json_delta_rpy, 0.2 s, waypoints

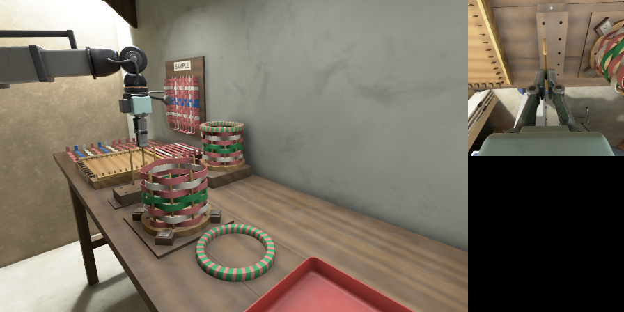R 635 -185 165, 1 0 -100, 0 -100 0, 4. Base. Camera 364 -893 327, 65 71 -28, 74 -67 0

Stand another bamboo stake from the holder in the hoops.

{"arm": {"position": {"x": -0.8, "y": -9.1, "z": 58.9}, "grip": 0.00}, "base": {"forward": -0.1, "left": 0.0, "turn_left": 0.0}}
